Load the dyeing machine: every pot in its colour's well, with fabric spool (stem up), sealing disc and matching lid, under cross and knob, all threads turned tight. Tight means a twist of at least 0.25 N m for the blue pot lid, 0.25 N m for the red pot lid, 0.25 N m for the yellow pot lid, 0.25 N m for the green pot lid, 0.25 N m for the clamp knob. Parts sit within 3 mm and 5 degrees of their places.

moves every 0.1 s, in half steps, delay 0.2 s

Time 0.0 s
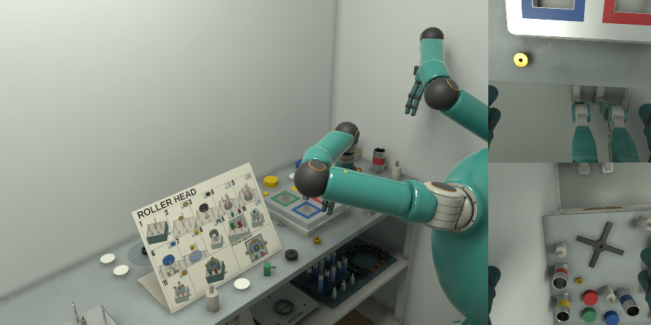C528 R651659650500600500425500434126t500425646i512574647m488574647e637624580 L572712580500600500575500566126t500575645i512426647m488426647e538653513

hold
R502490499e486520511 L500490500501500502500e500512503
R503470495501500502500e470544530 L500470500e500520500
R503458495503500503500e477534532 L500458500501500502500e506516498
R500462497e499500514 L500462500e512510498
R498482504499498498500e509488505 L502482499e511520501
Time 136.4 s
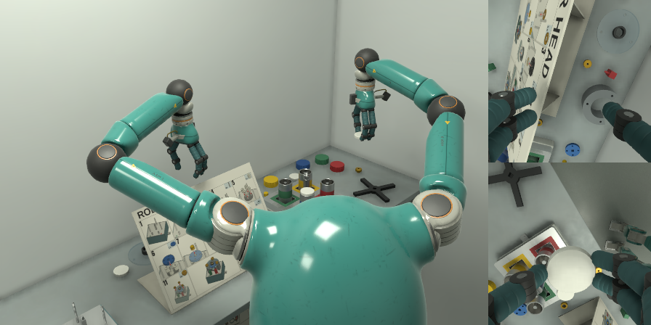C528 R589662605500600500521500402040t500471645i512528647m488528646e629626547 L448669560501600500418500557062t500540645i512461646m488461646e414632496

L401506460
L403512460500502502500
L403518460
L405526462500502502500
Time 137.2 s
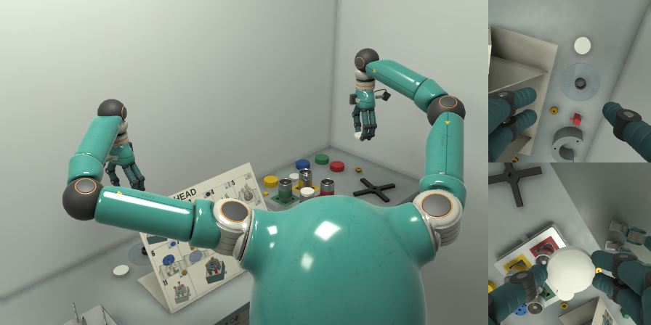C528 R589662605500600500521500402040t500471645i512528647m488528646e629626547 L406678543501600500420501560062t500540645i512461646m488461646e409640470

L458592483502502502500
L478602492
L492604498500502500500
L498606500500502500500
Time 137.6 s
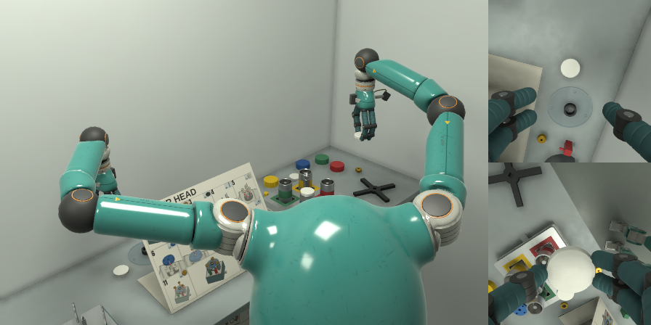C528 R589662605500600500521500402040t500471645i512528647m488528646e629626547 L396698539500600500421500561062t500540645i512461646m488461646e409642465

L500606502
L502608500502502500500e496508520
L502604500
L500582502
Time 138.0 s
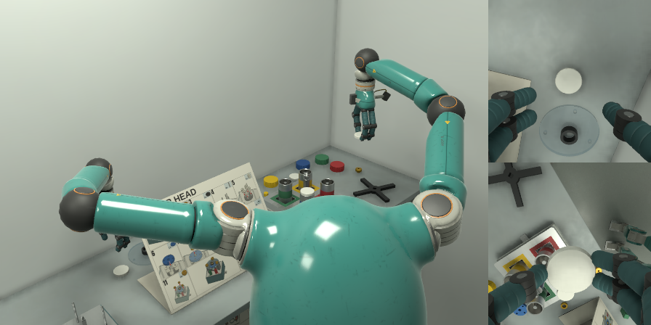C528 R589662605500600500521500402040t500471645i512528647m488528646e629625547 L396722539500600499422501562062t500540645i512461646m488461646e409642468

L498560500
L500530500
hold
hold
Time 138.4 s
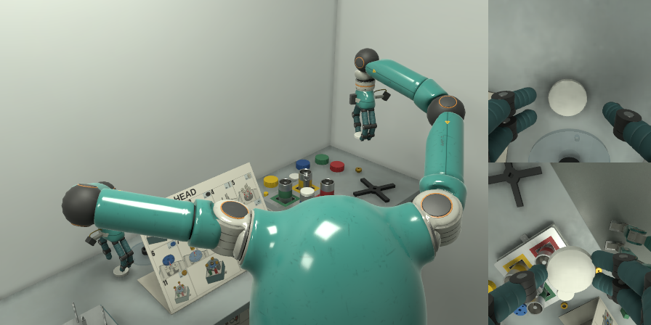C528 R589662605500600500521500402040t500471645i512528647m488528646e629626547 L396735539500600500422500562062t500540645i512461646m488461646e408643473

hold
L504518506
L508536510t500496500i500504500m500504500
L506540506t500488500i500512500m500512500
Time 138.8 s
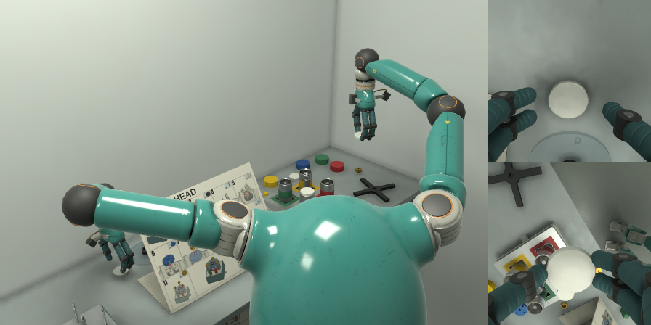C528 R589662605500600500521500402040t500471645i512528647m488528646e629625547 L396737539500600500422500562062t500540645i512461646m488461646e408643474

L502532502t500488500i500512500m500512500
L500520500500500502500t500494499i500505499m500505499
L500506500t500498500i500502500m500502500
Lt500495499i500503500m500503500
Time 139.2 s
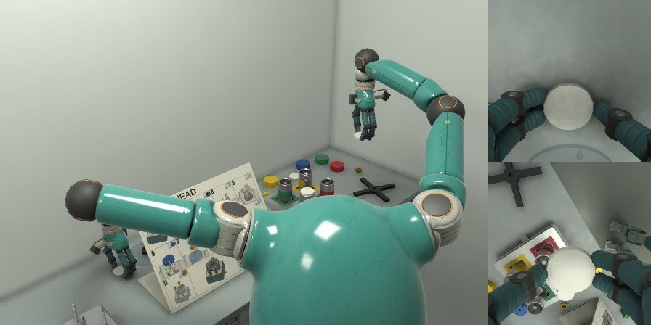C528 R589662605500600500521500402040t500471645i512528647m488528646e628625547 L397743540500600500422500562042t500530645i512471646m488471646e408643478

Lt500486497i500509499m500509499
Lt500479493i500515496m500516496
Lt500479493i500516496m500517496
Lt500482494m500516496
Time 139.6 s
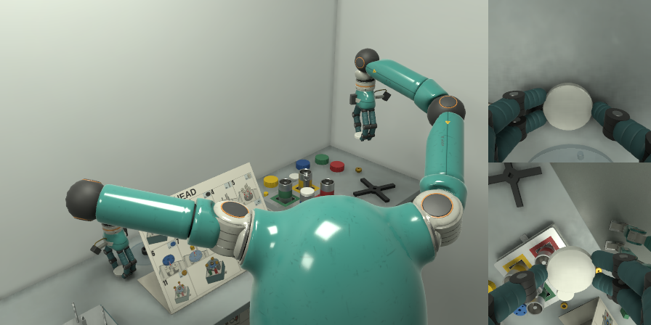C528 R589662605500600500521500402040t500471645i512528647m488528646e629626547 L397743540500600500422500562039t500527645i512471646m488471646e408643479

Lt500484495i500515497m500515497
L498502500t500486496i500513497m500513497
L498484500
L498460500500502500500i500512498m500512498
L500430500500508500500t500487497
L500412500500514500500
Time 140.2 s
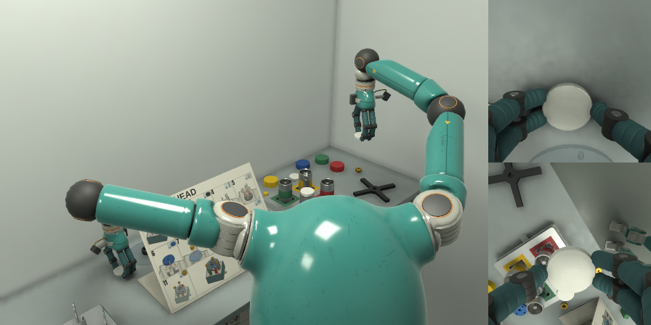C528 R589662605500600500521500402040t500471645i512528647m488528646e629626547 L397741540500600500422500562039t500527645i512472646m488472646e408643476

L500402500500524500500i500511498m500511498
L500398500500532500500t500488497i500510498m500510498e503504466
L500396500500534500500t500489497i500509498m500508498e501508474
L502398500498534500500t500490497i500508498
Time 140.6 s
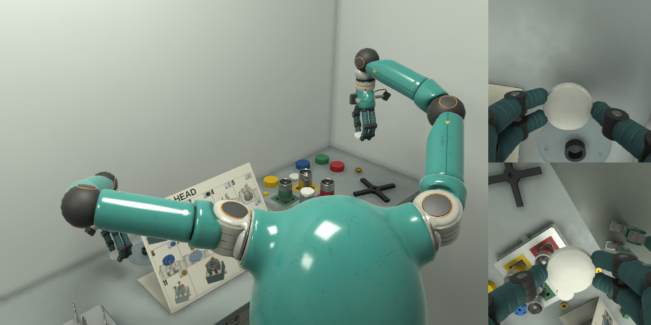C528 R589662605500600500521500402040t500471645i512528647m488528646e629626547 L397721540500600500431500573039t500528645i512472646m488472646e409642468

L510402502500536500500m500507498
L522412502498536500500t500491497i500507498
L534422507498536500500t500491498
L546430513500536500500t500490497
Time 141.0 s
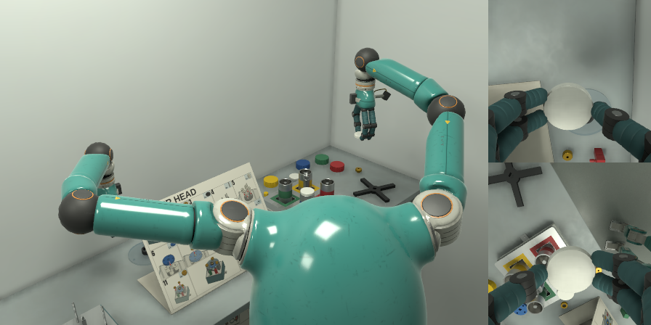C528 R589662605500600500521500402040t500471645i512528647m488528646e628626547 L399699541500600501453499588039t500528645i512472646m488472646e409642466

L556438515500536500500t500489497i500508498m500508498
L564444515500536500500t500488497i500509498m500509498
L572450518500536500500
L578456518498536500500
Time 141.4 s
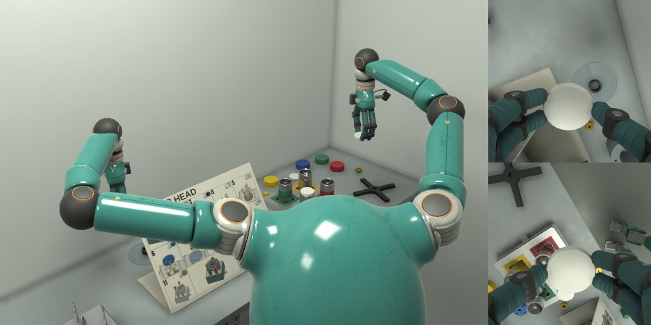C528 R589662605500600500521500402040t500471645i512528647m488528646e628625547 L409684543500600501479499598039t500528645i512472646m488472646e409640469

L584462520498536500500
L588464522500536500500
L592468522500536498500
L595472524500536498500
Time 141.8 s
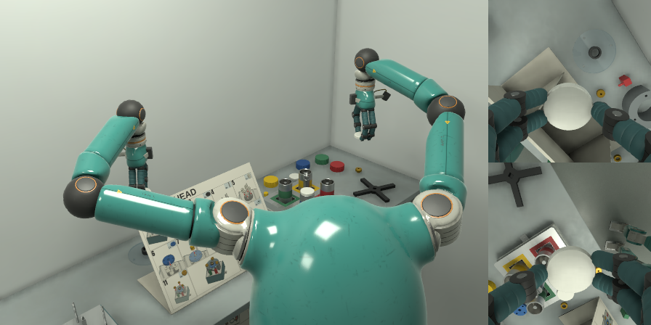C528 R589662605500600500521500402040t500471645i512528647m488528646e628625547 L427675547499600500506500600039t500528645i512472646m488472646e410637478

L597474524500536500500
L599476524500534500500e523470563
L599476524500534498500
L599474524500534498500
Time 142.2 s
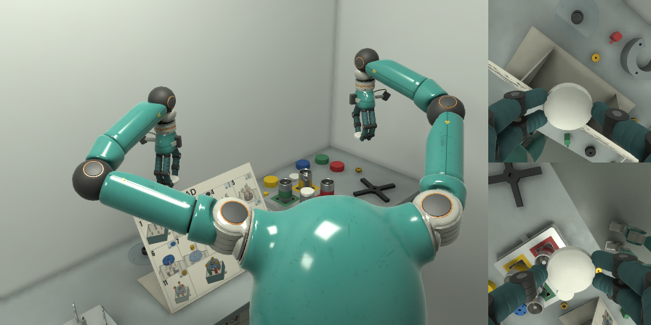C528 R589662605500600500521500402040t500471645i512528647m488528646e628626547 L448669552499600500533500594039t500528645i512472646m488472646e413632491

L596478522500534500500
L590480522500532500500
L568484517500524498500
L544490511500516498500e525480527
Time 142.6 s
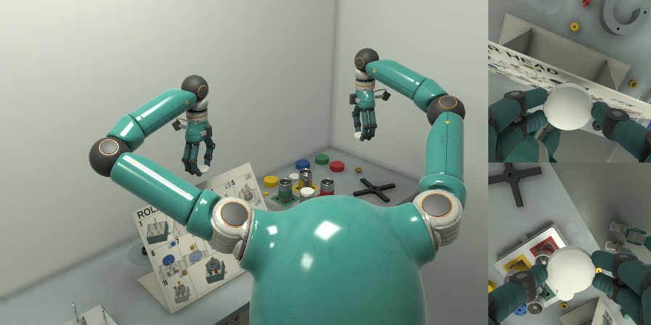C528 R589662605500600500521500402040t500471645i512528647m488528646e629626547 L469664557499600500556500583039t500528645i512472646m488472646e421625506

L520494504e514486510
L506498500e502498502
hold
hold
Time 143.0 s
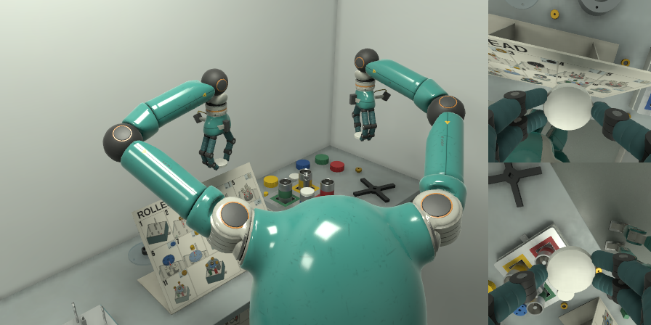C528 R589662605500600500521500402040t500471645i512528647m488528646e629625547 L478662559500600500564500577039t500528645i512472646m488472646e424623510

hold
hold
B501498503
B504495509
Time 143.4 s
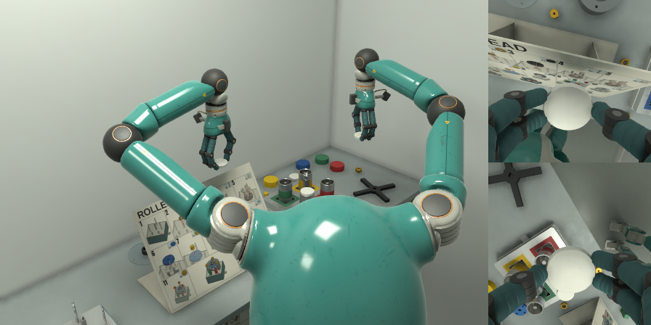C528 R589662605500600500521500402040t500471645i512528647m488528646e629626547 L478662559500600500564500577039t500528645i512472646m488472646e424623510

B508489519
B512483529
B516478538
B519474546
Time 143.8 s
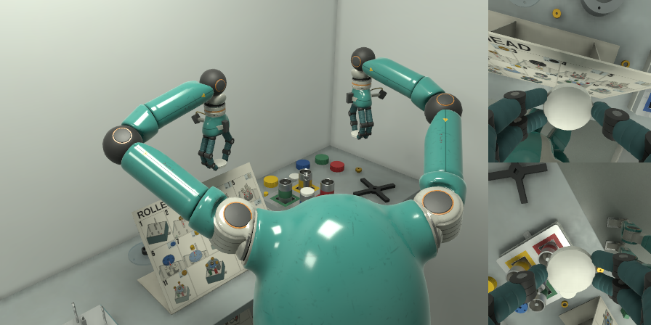C528 R585662610500600500526500404040t500471645i512528647m488528646e628626554 L477662558500600500560500580039t500528645i512472646m488472646e426623506

B522470552
B524468556
B526466559
B526466560
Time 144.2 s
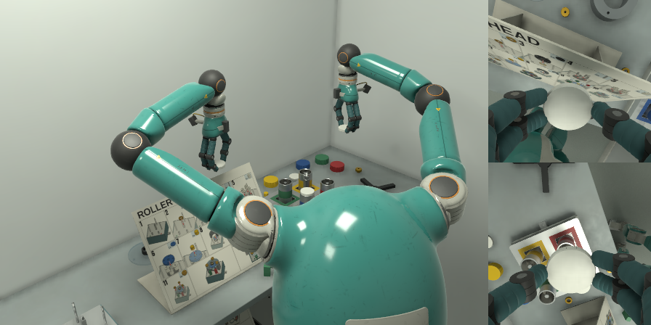C528 R575662625500600500541500409040t500471645i512528647m488528646e626626576 L476662557500600501547500589039t500528645i512472646m488472646e434623497

B526467559
B525468557
B523470552
B520474546
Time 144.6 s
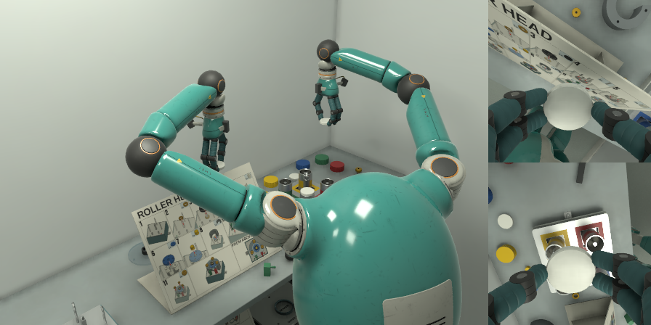C528 R561662640500600500556500417040t500471645i512528647m488528646e619626600 L475662555500600500530500595039t500528645i512472646m488472646e444623489

B516478539
B512482531
B509488522
B505494512
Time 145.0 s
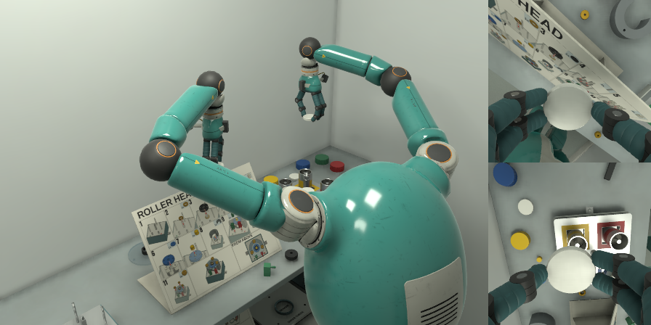C528 R549662649500600500566500425040t500471645i512528647m488528646e612626616 L475662554500600500518500598039t500528645i512472646m488472646e452623484

hold
hold
hold
hold
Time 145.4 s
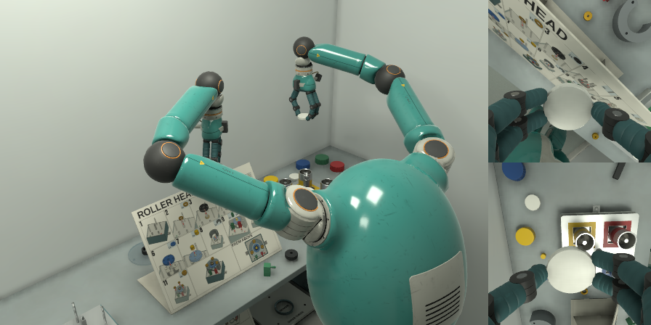C528 R547662649500600500568500426040t500471645i512528647m488528646e611626619 L474662553500600500516500599039t500528645i512472646m488472646e453623484

hold
hold
hold
hold
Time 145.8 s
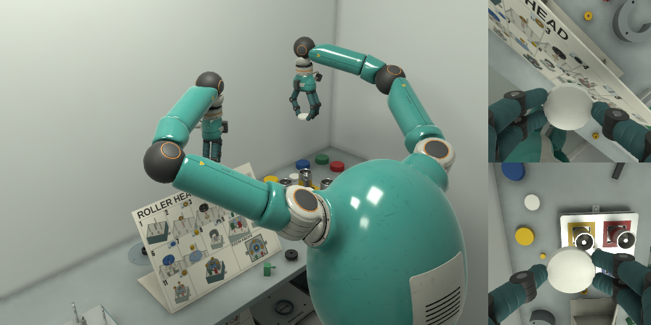C528 R547662649500600500568500426040t500471645i512528647m488528646e611626619 L474662554500600500516500599039t500528645i512472646m488472646e453623484

R515508491500506500500 L522500506500502500500
R533518480500512500500 L545502514500504500500
R559530466500522500500 L572506528500506500500
R576540453500530500500 L589512538500508500500
R585546446498532499500 L594518546500510500500e519478575
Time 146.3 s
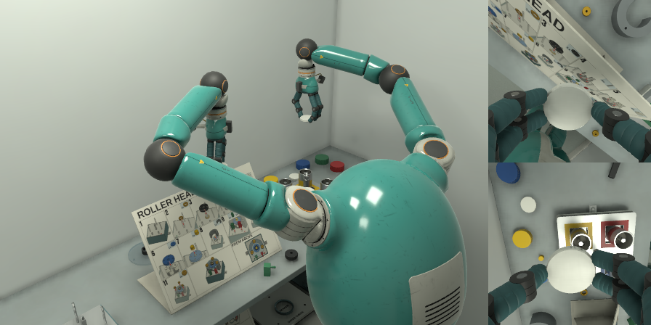C528 R552664646500600501563500422040t500471645i512528647m488528646e621626620 L481662555500600500518500598039t500528645i512472646m488472646e454621489

R586548445498534499500 L588524552500510500500e525482581
R585550446498536499500 L579532558500510500500e530484582
R584556448498536499500 L573540564501510498500
R578558449498534499500m500492499 L568544570501510498500
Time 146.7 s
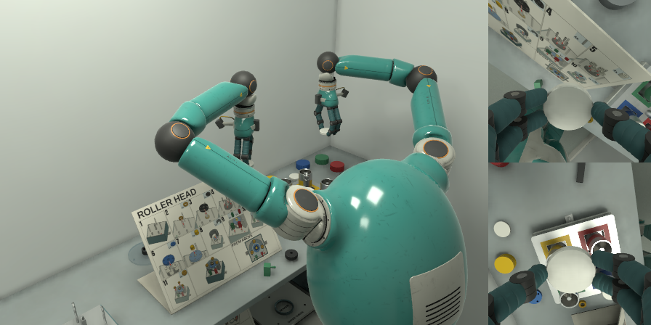C528 R570675635500600501541501409040t500471645i512528647m488528646e644628619 L501667566499600500525500597039t500528645i512472646m488472646e460617507

R569560456498534499500 L561550573500510500500
R547552470498526499500 L554554573500510500500
R524540484498518499500 L545556575501508498500
R509522494 L538560575501508498500
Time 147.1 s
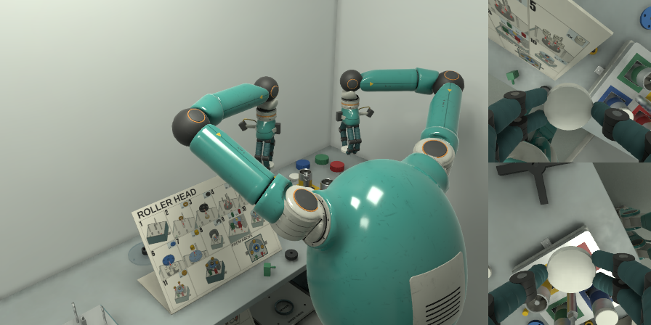C528 R585688625500600500517500401040t500472645i512528647m488529647e660632614 L515677581499600499532501595039t500528645i512472646m488472646e468620526

L534562578500510500500
L531564580500510500500
L528564581503508499500e548538563
L522566579503508499500
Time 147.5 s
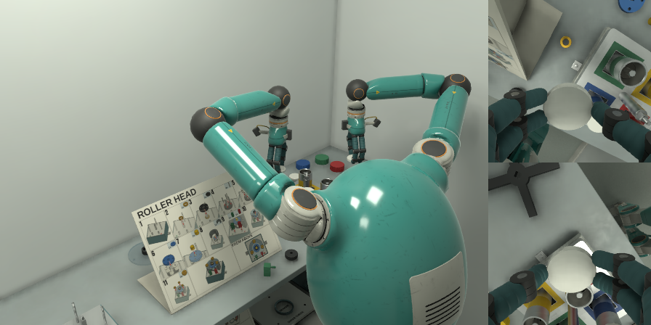C528 R587692624500600500512500401040t500472645i512528647m488529647e661633614 L524691598500600498539501592039t500528645i512472646m488472646e477628543

L518564577502508501500
Rt500510497 L513554562500506500500
L509538543503504499500
L502520523503502499500
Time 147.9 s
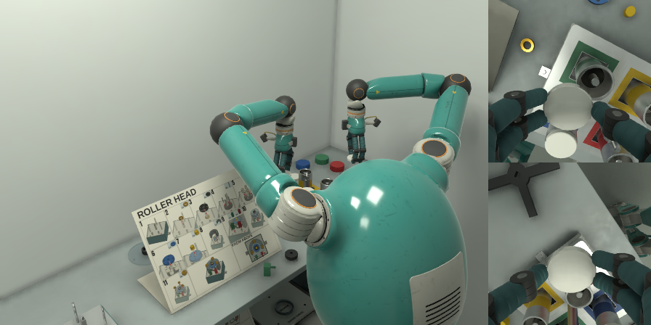C528 R587692624500600499512499401040t500472645i512528647m488529647e661633614 L529705614500600498544502590039t500528645i512472646m488472646e488638554

hold
hold
hold
hold
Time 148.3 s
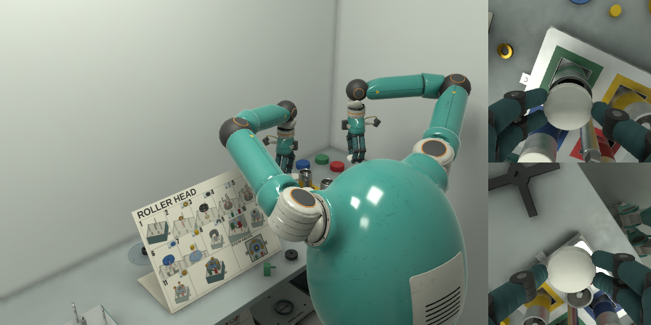C528 R587692624500600500512500401040t500472645i512528647m488529647e661633614 L529709619500600499546501589039t500528645i512472646m488472646e490640556

hold
L501510503499500502500
L500520504
L501524503
L499518502
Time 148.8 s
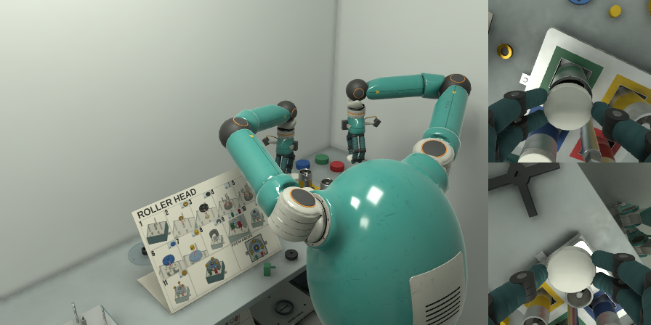C528 R587692624500600500512500401040t500472645i512528647m488529647e661633614 L530710619499600499546501589039t500528645i512472646m488472646e490641557

L500510500
hold
hold
R488508497500496500500 Lt500492498i500507498m500507498
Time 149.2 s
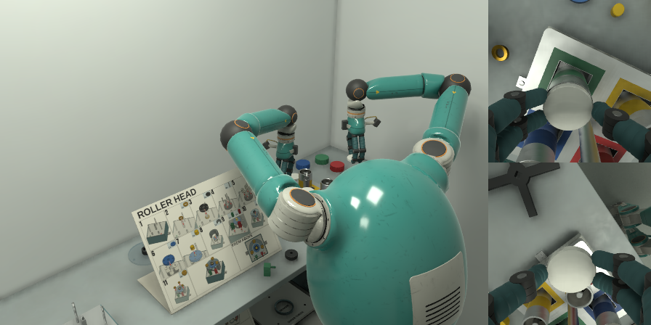C528 R587692624500600500512500401040t500472645i512528647m488529647e661633614 L529713619499600499546501589039t500528645i512472646m488472646e490643557

R471518494500492500500 Lt500497500i500502500m500502500
R448530489500486500500 Lt500501500i500499500m500499500
R432540484499480502500e433504529 L500498500t500502500i500498500m500498500
R423546483497476501500e426504529 L498480499t500503500i500497500m500497500
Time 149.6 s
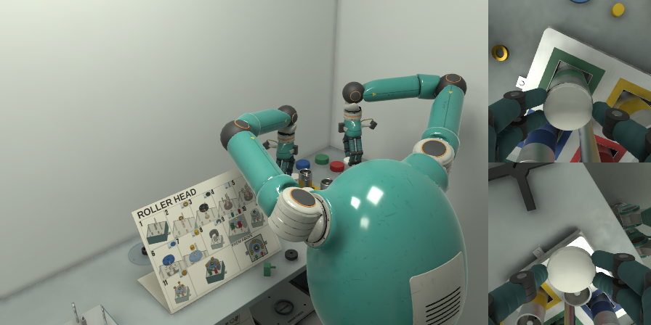C528 R581696622500600500518499402040t500472645i512528647m488529647e655634617 L529713619499600499546501589041t500529645i512471646m488471646e490643557

R428544484497478501500 L496454495t500504500i500496500m500496500
R443532486499482502500 L481430477500498500500t500507500i500494500m500494500
R464522490499488502500 L468420457500494500500
R483510494 L457414448500492500500m500496500
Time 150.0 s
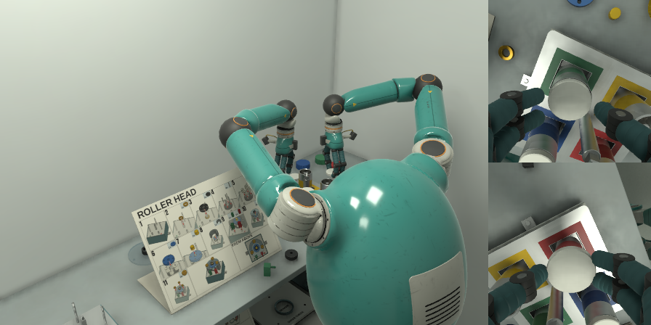C528 R566705619501600498533498406040t500472645i512528647m488529647e639636623 L528704617499600499545501589049t500534645i512467646m488467646e488638554

L454414446500492500500
R500500500 L454416446500492500500
L455416444498492499500e464452440
L451418442498492499500
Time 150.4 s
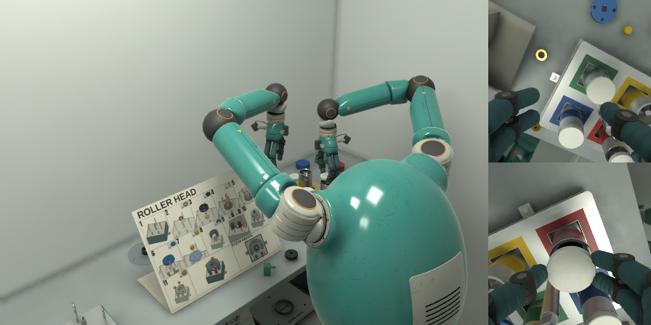C528 R564706618500600498535498406040t500472645i512528647m488529647e637637623 L518686606499600500539500592056t500537645i512464646m488464646e478627542

L447424437499492502500
L441436431499492502500
L439446427498492499500
L434456424498492499500
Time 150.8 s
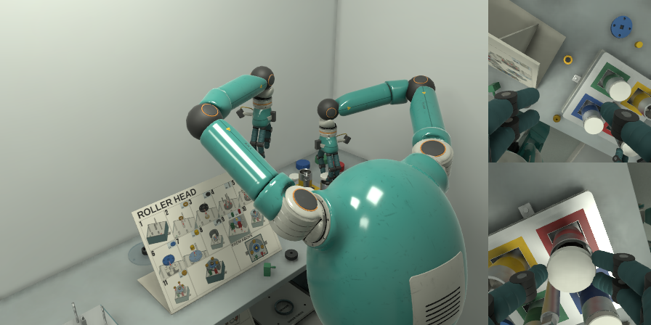C528 R564706618500600498535498406040t500472645i512528647m488529647e637637623 L506669592499600500534500594056t500537645i512464646m488464646e469619527

L432466420500490500500
L429478417500490500500e463496407
L429488417499492502500
L429496417497492501500
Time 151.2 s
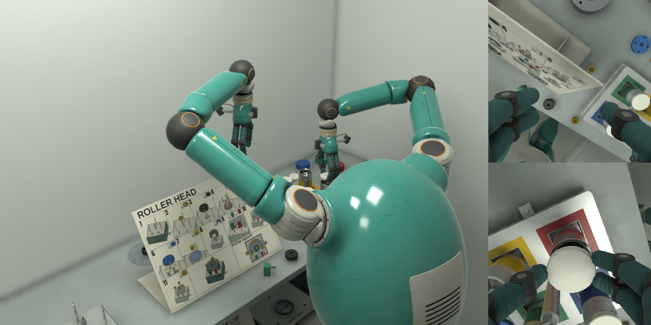C528 R564706619500600498535498406040t500472645i512528647m488529647e637637624 L491661575500600500527500596056t500537645i512464646m488464646e460618508

L430502419498492499500
L442506434500494500500
L459506452499496502500
L480504476
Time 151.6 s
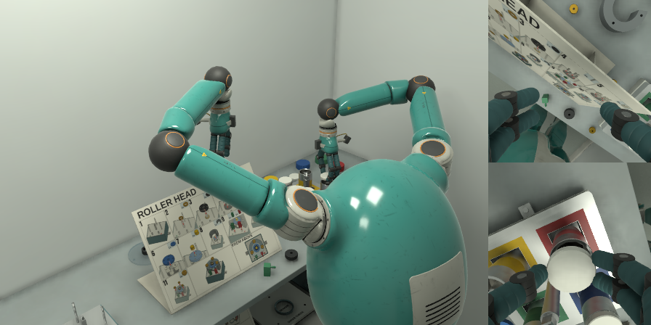C528 R563706618500600498535498406040t500472645i512528647m488529647e637637624 L477661558500600501522499598056t500537645i512464646m488464646e454622488

hold
L500500500
hold
R500500500
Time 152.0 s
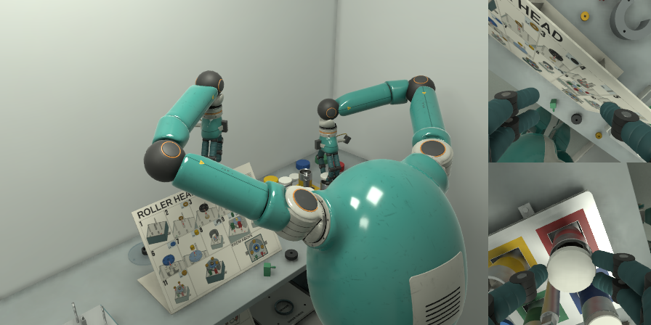C528 R564706619500600498535498406040t500472645i512528647m488529647e637637624 L474662555499600500521501598056t500537645i512464646m488464646e453623485

R501506498501500503500
R504514498501500506500
R504516498502500504500
R503514499
R500512500
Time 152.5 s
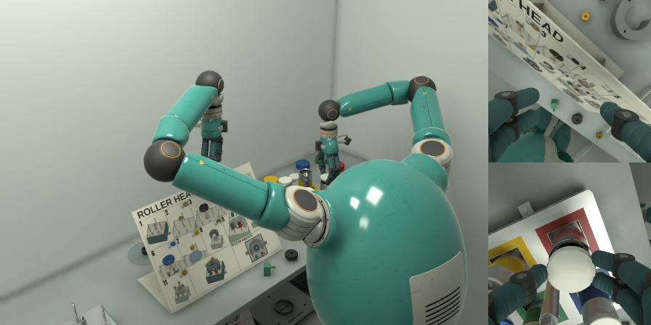C528 R564708618498600498535499406040t500472645i512528647m488529647e639638624 L474662555499600500521501598056t500537645i512464646m488464646e453623485

R500510500
R500506500
hold
hold
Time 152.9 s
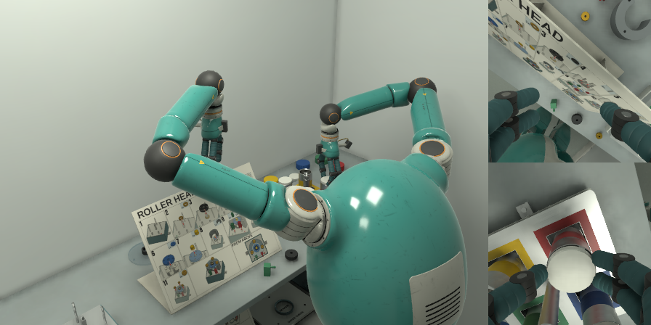C528 R564710618498600499535500406040t500472645i512528647m488529647e639639624 L474662555499600500521501598056t500537645i512464646m488464646e453623485

hold
hold
R500502500
Rt500511497m500491497
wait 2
Rt500506499i500496499m500495499
R500502500500498500500t500499500i500500501m500500501
Rt500498500i500501500m500501501
R500498500500500500500t500497500i500503500m500503500
